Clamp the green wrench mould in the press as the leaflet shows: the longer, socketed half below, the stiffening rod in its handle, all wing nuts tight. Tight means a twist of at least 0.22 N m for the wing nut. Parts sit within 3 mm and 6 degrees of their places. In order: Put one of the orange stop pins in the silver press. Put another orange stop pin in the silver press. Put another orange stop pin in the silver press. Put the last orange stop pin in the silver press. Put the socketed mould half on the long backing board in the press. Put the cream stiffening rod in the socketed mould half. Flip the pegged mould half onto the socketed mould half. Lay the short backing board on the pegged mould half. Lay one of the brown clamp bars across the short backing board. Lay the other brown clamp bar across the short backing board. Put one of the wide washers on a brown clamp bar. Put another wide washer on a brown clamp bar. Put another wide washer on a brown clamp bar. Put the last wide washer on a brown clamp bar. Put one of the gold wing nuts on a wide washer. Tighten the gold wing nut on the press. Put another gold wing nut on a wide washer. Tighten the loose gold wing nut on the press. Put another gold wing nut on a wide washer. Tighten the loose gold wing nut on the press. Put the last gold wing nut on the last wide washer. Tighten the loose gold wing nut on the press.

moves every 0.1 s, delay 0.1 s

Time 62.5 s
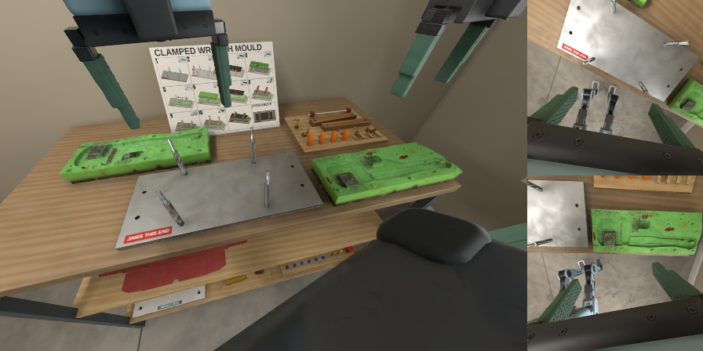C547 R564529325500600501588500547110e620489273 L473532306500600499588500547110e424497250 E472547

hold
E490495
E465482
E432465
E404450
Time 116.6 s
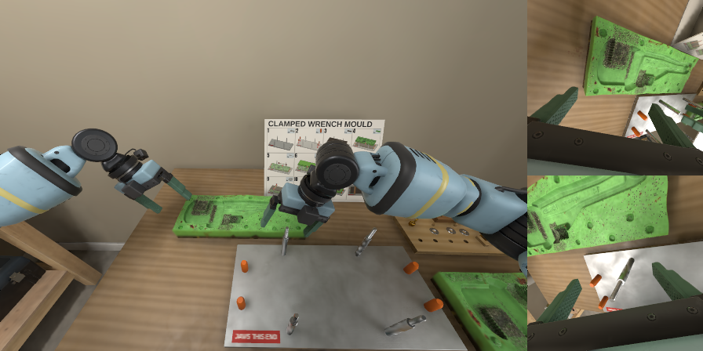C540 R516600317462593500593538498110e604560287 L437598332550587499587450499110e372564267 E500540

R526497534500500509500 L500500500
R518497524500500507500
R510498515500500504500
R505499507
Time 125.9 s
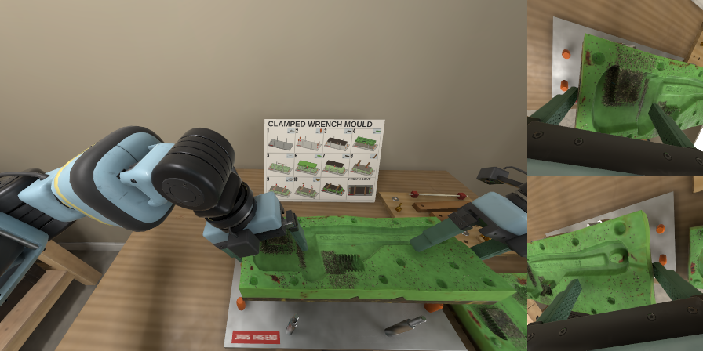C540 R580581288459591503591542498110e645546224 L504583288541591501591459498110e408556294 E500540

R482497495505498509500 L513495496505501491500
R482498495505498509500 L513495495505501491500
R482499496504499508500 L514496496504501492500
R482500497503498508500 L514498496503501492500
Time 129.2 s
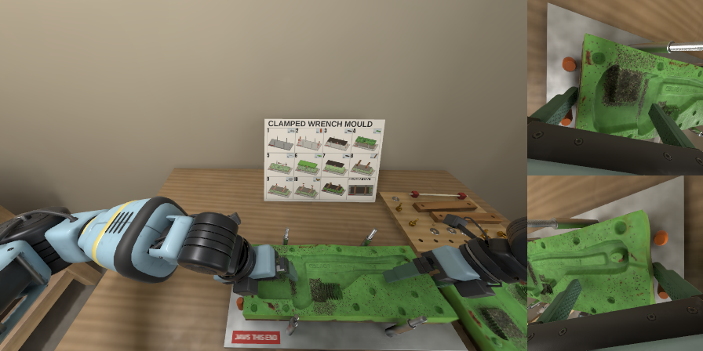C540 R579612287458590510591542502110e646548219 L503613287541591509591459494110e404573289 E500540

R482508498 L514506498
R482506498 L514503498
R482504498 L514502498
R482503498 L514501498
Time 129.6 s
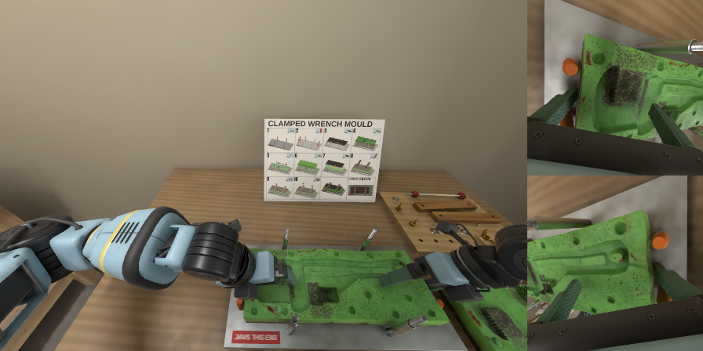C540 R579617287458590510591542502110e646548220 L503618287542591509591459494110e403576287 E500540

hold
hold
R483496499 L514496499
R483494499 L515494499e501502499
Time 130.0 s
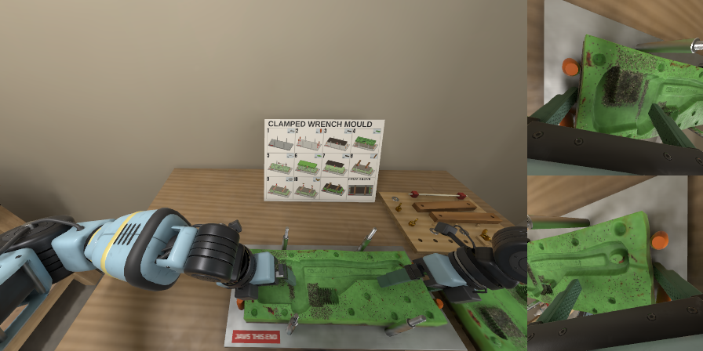C540 R579617287459590511591541502110e646549221 L503618287541591509591459494110e404577288 E500540

R483494500 L515494499500500492500
R483495501501497508500
R483497500 L515496498501500491500
R483499499 L515498498
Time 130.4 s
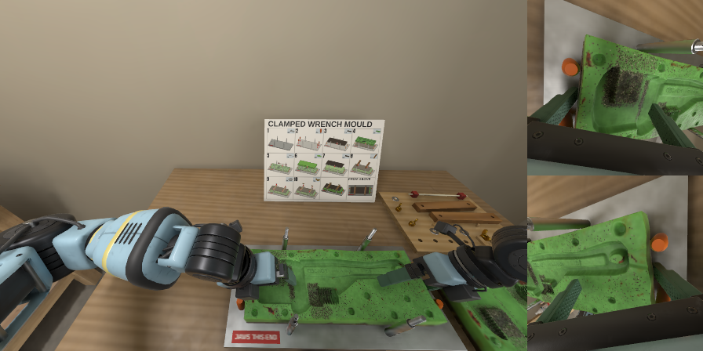C540 R580617288458590510591542503110e646549221 L503619287541591509591460495110e404576288 E500540

R483500499 L515499498
hold
hold
R485499499500498507500 L512499499500501493500
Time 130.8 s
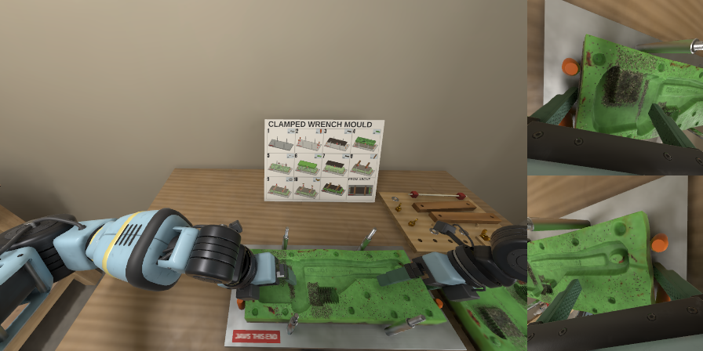C540 R580618288458590511591542503110e646549221 L504619287541591510591460495110e405576288 E500540

R488499499500499506500 L510499499500500494500
R491499499500499505500 L507498499500500495500
R495499499500499504500 L505498499500500496500
R497499499500500503500 L502498500500500497500
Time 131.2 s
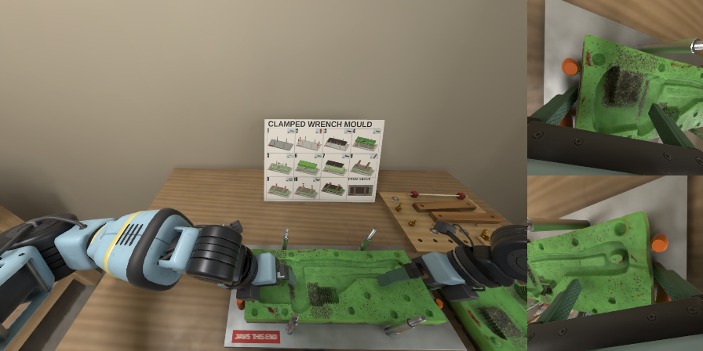C540 R580618288459591511591541502110e646549221 L504619287540591511592461494110e405576288 E500540

R500499500500500501500 L500498500500500498500
R504497500 L496495500
R508494500 L492491500
R507485500 L492480501
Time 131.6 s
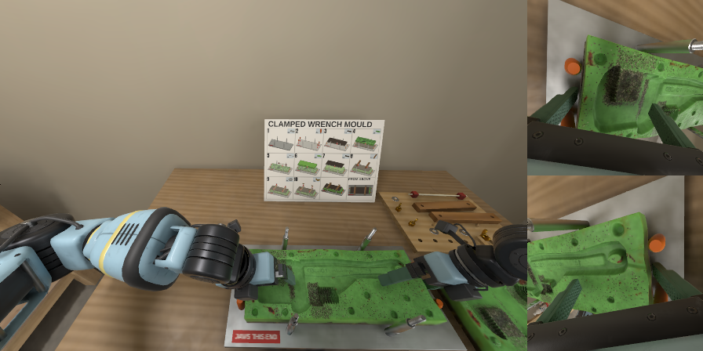C540 R581617288458590511591541503110e646549221 L502617287541591511591460495110e404576288 E500540

R504476500 L495468501
R503469500 L495460502e498474507
R503467500 L492456503500500501500e496469507
R502474500 L487450508500499502500e493466504
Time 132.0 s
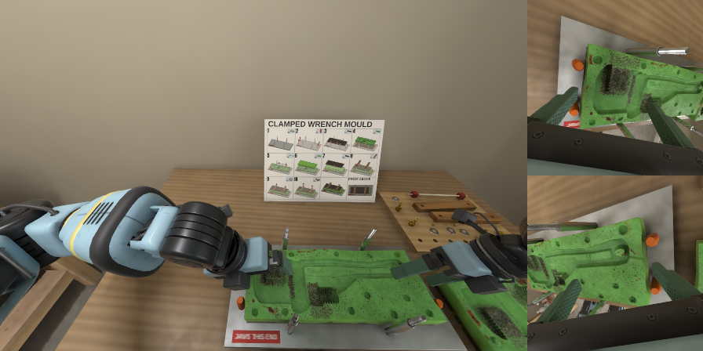C540 R583606288458590511591542503110e646546217 L500603288541591511591459495110e401568289 E500540

R501483500e501500496 L482445513500499502500e490464501
R501492500 L478444516501500503500
L474446517501500504500
L465452518501499505500
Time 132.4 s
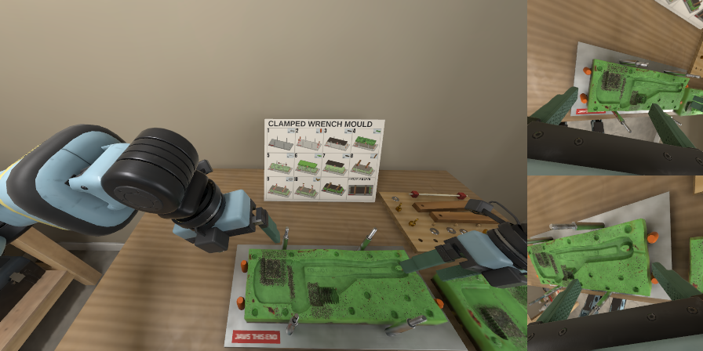C540 R584599287458590511591542503110e646545216 L491579293537592512593463495110e397553290 E500540

L454463518501499506500
L444478517501499507500
L437491514501498509500
L435498508502498509500e461497465
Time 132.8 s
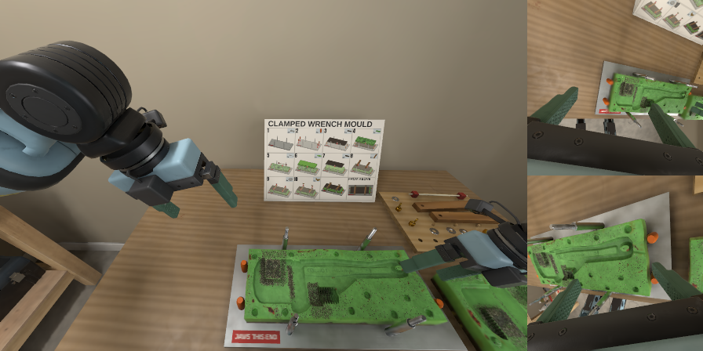C540 R584599287458590511591542503110e646545216 L470565301529595514596472496110e386544283 E500540

L434500503502498509500
L433501496502498510500
L434503490502499510500
L436506483502499509500
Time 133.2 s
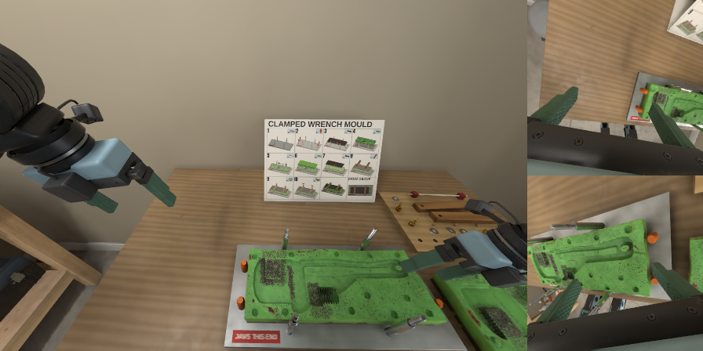C540 R584599288458590511591542503110e646545216 L441565301515597518599485497110e370543266 E500540

L440509478501498509500
L447513475501498508500
L457515476501499507500
L471513481
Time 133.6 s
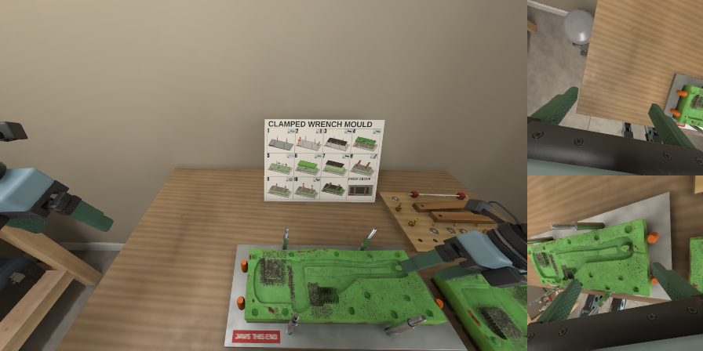C540 R584599288458590511591542503110e646545216 L416570292504598521600496499110e357545242 E500540

L483508488500499503500
L493504495
hold
L500500500
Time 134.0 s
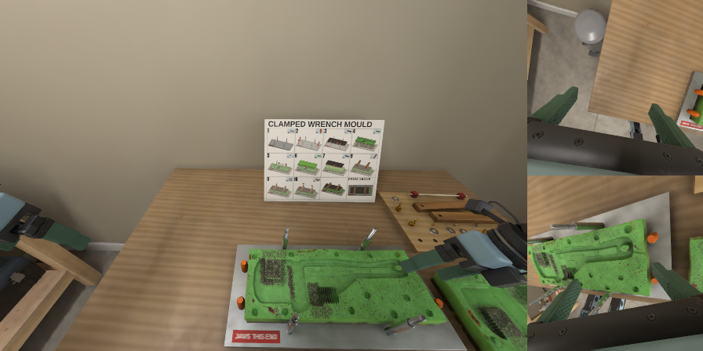C540 R584599288458590511591542503110e646545216 L409573288500598521600500500110e354545229 E500540

hold
L500500500 B500499500
B501496500
B503490500
B506484500
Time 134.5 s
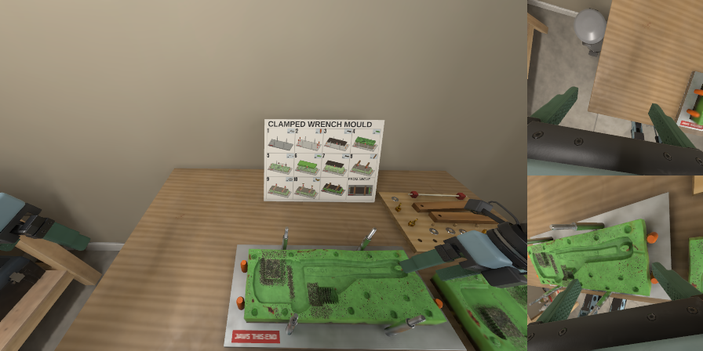C540 R584599288458590511591542503110e646545216 L410573288500598521600500500110e354545229 E500540

B508478499
R501501501 B509473499
B511469499
B512467499
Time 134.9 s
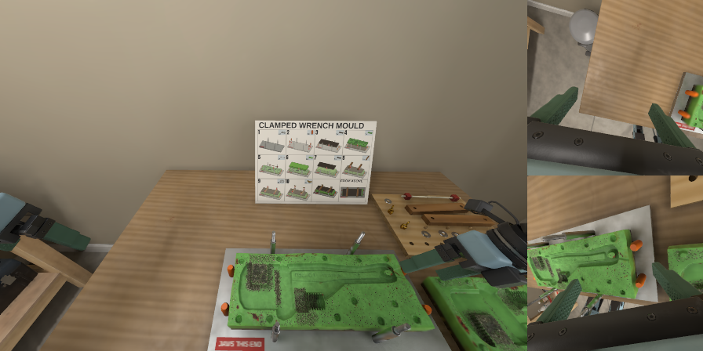C540 R584599288458590511591542503110e646545216 L410573287500598521600500500110e354545228 E500540

B512467499
B511467499
B510469499
B509474500
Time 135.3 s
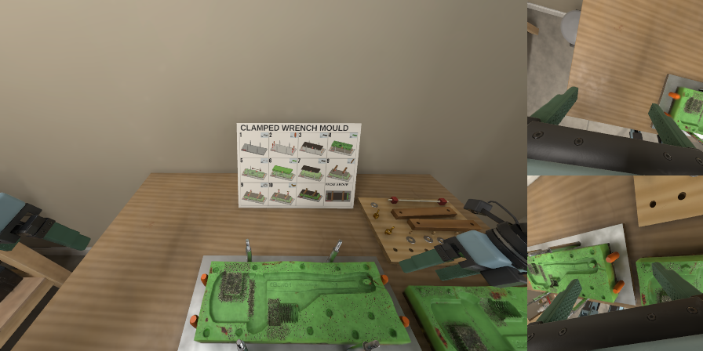C540 R583599288458590510591542503110e646545216 L409573287500598521600500500110e354545228 E500540

B508479500
B506484499
B503491499
hold
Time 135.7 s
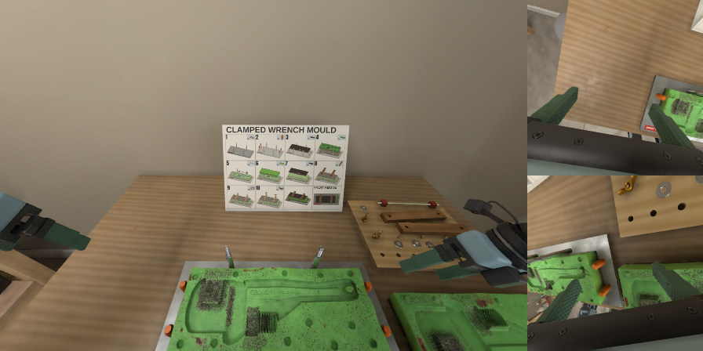C540 R583599288458590510591542503110e646545216 L409573287500598521600500500110e354545228 E500540

hold
hold
hold
hold
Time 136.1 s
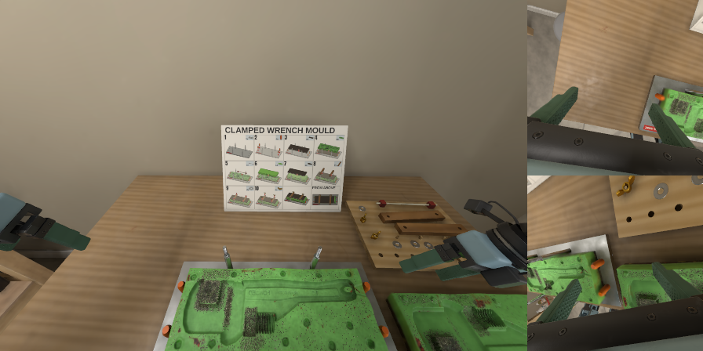C540 R584599288458590511591542503110e646545216 L410573288500598521600500500110e354545229 E500540

hold
hold
R503500505501497499460
R509501511501493498460
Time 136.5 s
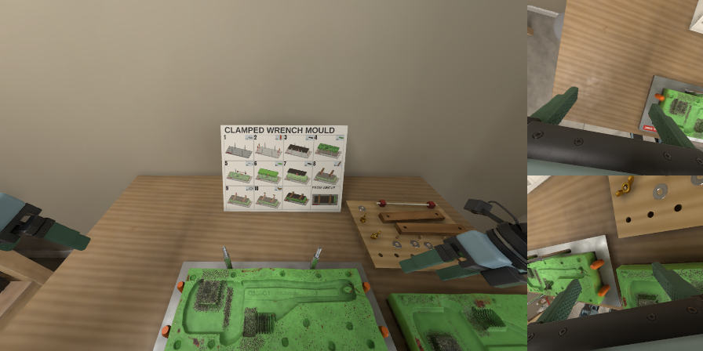C540 R583599288458590511591542503110e646545216 L409573288500598521600500500110e354545229 E500540

R517502521502486496460
R524503532503479494460
R530504541504473492462
R536504548505469491500
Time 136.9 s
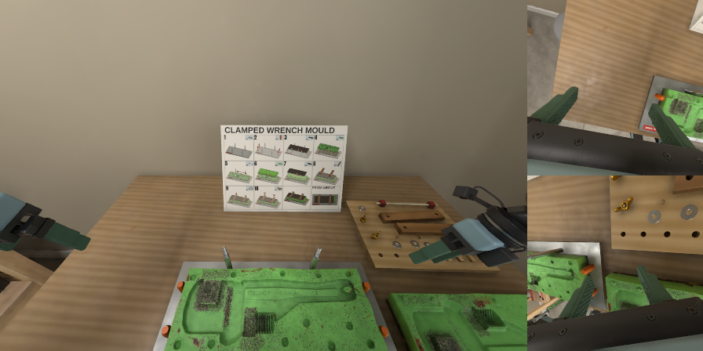C540 R590600297461592505590537523060e645549225 L409573288500598521600500500110e354545229 E500540

R539504551506467490500
R540504553506467489500
R540504553506467489500e480507549
R539504553506467489500e477501547
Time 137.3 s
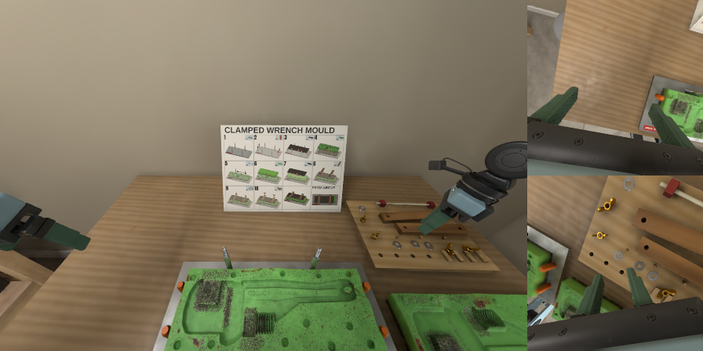C540 R607601318474597497572522566036e640556246 L409573287500598521600500500110e354545229 E500540

R540503553506467489500
R538503550506468490500
R534503545505471491500
R529502539505476491500
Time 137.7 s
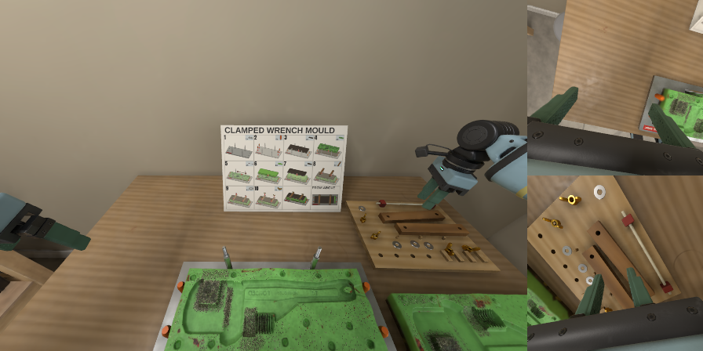C540 R624603341490599496534507594036e628556266 L409573288500598521600500500110e354545229 E500540

R521501528504483493500
R514500518503490495500
R508499509502495497500
hold
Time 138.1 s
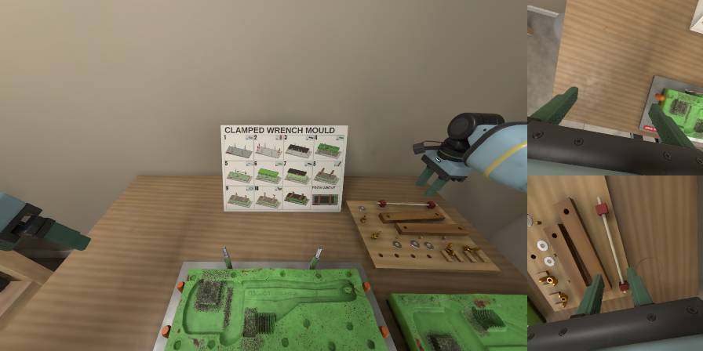C540 R633604353499600499508501600036e618554278 L409573288500598521600500500110e354545229 E500540

hold
hold
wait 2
R500501501
hold
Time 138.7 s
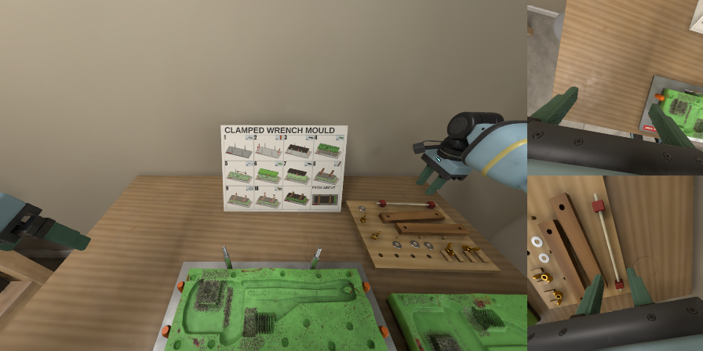C540 R634604354500600500506500600036e617554279 L409573288500598521600500500110e354545229 E500540

R500500501
hold
hold
R497507499500500500480
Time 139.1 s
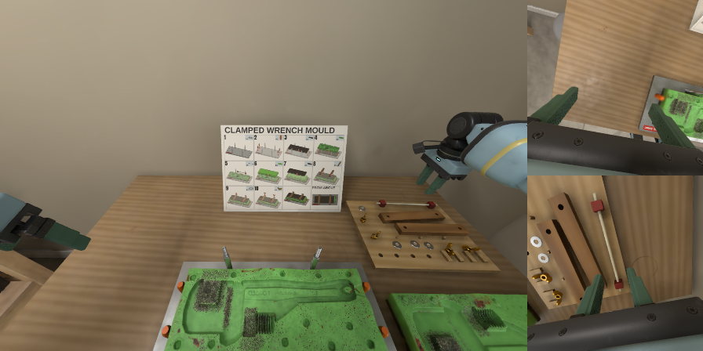C540 R634604354500600500506500600036e617554279 L409573288500598521600500500110e354545229 E500540

R494515498
R493524497
R492528497500499501500
R493530498
